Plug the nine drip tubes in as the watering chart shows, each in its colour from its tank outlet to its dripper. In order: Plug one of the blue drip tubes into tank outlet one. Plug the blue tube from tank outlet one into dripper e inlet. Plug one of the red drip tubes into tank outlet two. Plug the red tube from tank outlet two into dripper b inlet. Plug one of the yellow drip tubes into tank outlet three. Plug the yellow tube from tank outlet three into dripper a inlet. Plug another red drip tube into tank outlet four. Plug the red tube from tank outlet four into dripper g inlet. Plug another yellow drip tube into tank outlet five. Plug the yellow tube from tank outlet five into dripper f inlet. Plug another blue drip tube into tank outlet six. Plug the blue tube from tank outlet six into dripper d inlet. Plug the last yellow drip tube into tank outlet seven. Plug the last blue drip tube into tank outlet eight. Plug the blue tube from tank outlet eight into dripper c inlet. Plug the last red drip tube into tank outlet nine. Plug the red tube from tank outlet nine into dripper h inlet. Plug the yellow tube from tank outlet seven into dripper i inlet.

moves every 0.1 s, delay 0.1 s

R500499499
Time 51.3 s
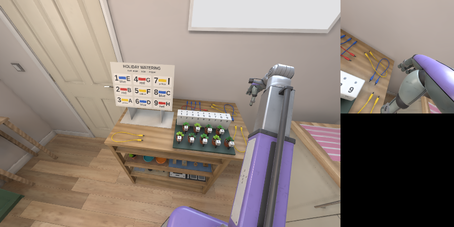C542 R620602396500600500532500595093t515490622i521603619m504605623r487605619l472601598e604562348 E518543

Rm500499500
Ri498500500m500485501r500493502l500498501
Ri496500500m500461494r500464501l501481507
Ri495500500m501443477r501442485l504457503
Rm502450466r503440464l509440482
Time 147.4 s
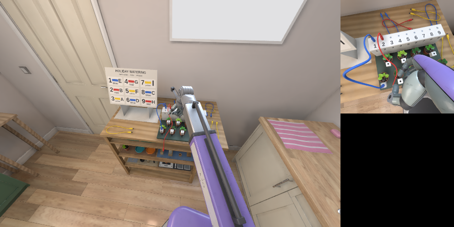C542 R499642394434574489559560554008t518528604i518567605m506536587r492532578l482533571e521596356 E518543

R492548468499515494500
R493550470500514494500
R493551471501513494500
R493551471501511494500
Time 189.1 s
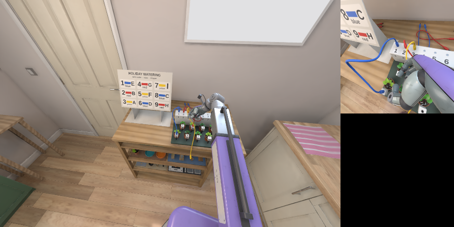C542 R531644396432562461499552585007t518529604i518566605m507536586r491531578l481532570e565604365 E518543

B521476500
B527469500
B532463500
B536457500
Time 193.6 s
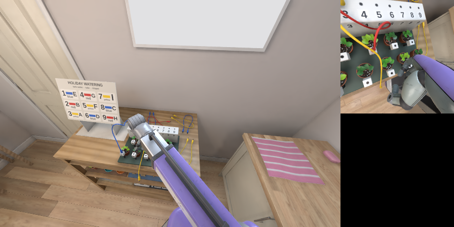C542 R457659338457584467579553532009t518528604i518568605m507536586r491531578l481532570e474605324 E518543

R491544462507507488500
R493545461509507489500
R496545461511507490500
R499544459513506490500
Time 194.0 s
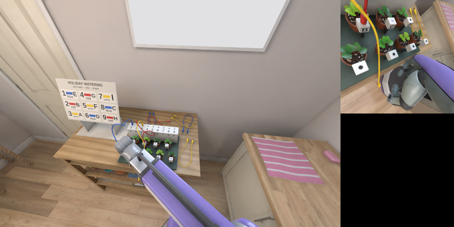C542 R453680322470594481590534526009t518528604i518568605m507536586r491531578l481532570e463624302 E518543

R502541459515505491500
R504534464514503493500
R505526472511502495500
R503514485
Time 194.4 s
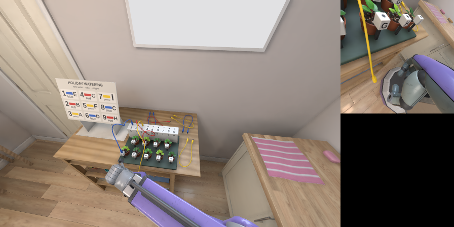C542 R453694309480598500595520526009t518528604i518568605m507536586r491531578l481532570e460636287 E518543

R502505494502501499500
hold
R501499500
hold
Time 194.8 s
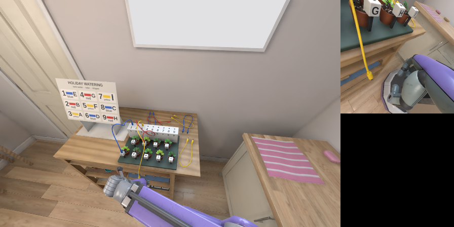C542 R454698305482598505595516525009t518528604i518568605m507536586r491531578l481532570e460640281 E518543

hold
R501499501
R501500502
hold
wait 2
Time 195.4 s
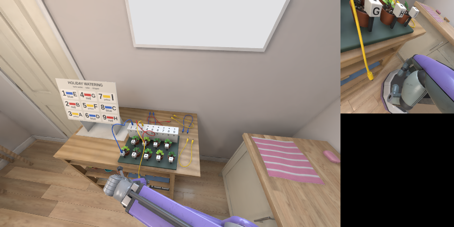C542 R454698306482598505595516525009t518528604i518568605m507536586r491531578l481532570e460640282 E518543

R498509509501501503500
R494519518501501507500
R492525523502502508500
R492523521502502508500
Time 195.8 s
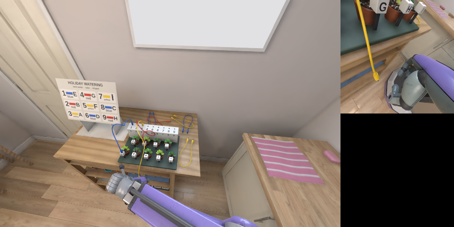C542 R452703310477597506595521525009t518528604i518568605m507536586r491531578l481532570e460642284 E518543

R495515514
R499505506501500503500
hold
hold
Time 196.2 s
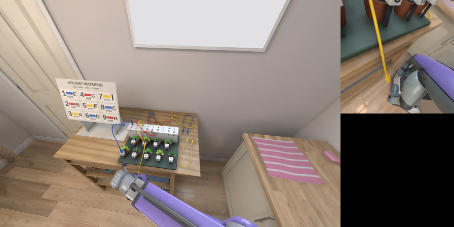C542 R450708315471595508594526524009t518528604i518568605m507536586r491531578l481532570e460647289 E518543

hold
R500500502
R499502504501500499500
R497505509
R495507512
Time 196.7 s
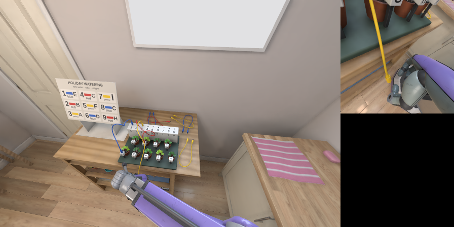C542 R450709316472595509594526524009t518528604i518568605m507536586r491531578l481532570e460648289 E518543

R496506512
R497504509
hold
R500500502
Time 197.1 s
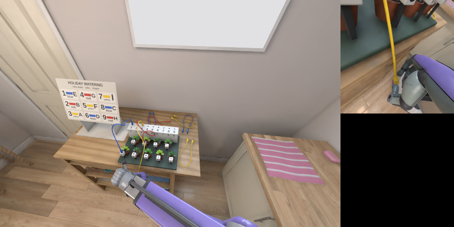C542 R448711320472596509594525524009t518528604i518568605m507536586r491531578l481532570e458650293 E518543

hold
Rt500504500i500496499
Rt500505500i500495499
Ri500495499
Ri501495499
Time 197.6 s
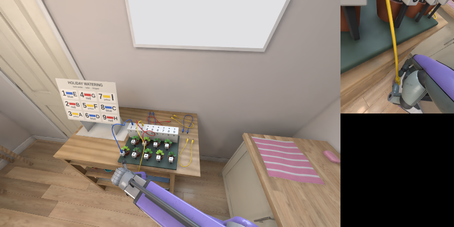C542 R447711320472596509594525524003t518532604i518564605m507536586r491531578l481532570e457650293 E518543

Rt500501500i501496500
Rt500502500i501496500
Rt499503500i500496499
Rt500501498i500497498
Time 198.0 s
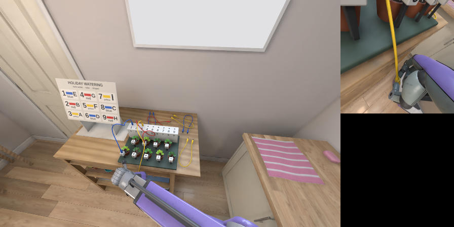C542 R447711320472596509594525524000t518534604i519559605m507536586r491531578l481532570e457650293 E518543

Rt501506495i501493495m500499497r500499496l501499498
Rt502512493i503488492m500498496l502499496
R500493500t502513493i503488492m500498496r500499496
R498482500t501514493i503487492m500498496r500499496l502500496
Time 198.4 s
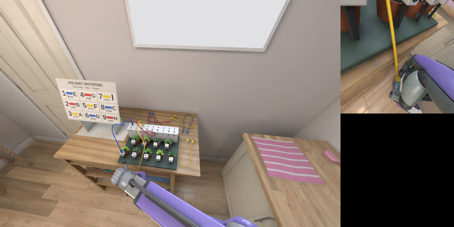C542 R447711320472596509594525524000t518535603i519558603m507535584r491531576l482531568e457650293 E518543

R496469501m500498496r500499496l502500496
R494459501i503487492m500499496r500499496l501499496
R492453502m500499496r500499496l501499496
R492451504m500499496r500499496l500499496
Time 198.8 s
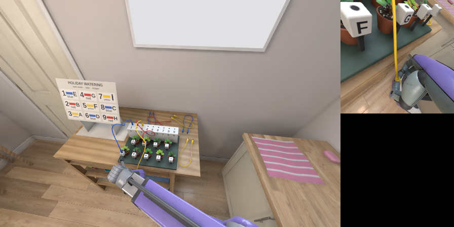C542 R445699321472596509594525524000t518536604i519558603m507533579r492529571l483531562e455638293 E518543

R493449508i503486491m500499496r500499496
R494446513m500499496r500499496l500500498
R495446519502500501500m500499496r500500496l501501499
R496449525504499501500
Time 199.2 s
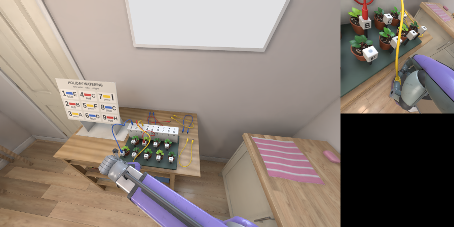C542 R442678324472596509594525524000t518536604i519558604m507532574r492528567l483530558e453621297 E518543

R497458530509497502500m500500497r500500497l500501499
R498471534514495503500
R499483536518494504500
R500488536520493505500
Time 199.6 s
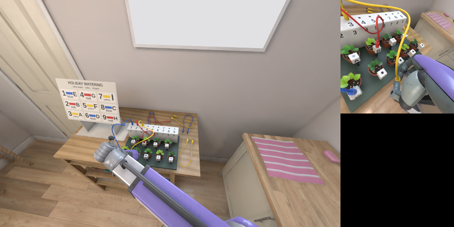C542 R441664334469594517592525530000t518536604i519558604m507532570r492528565l483531556e453613300 E518543

R500489535520493505500
R500490535520493505500
R499493535520493504500
R498497535519494504500
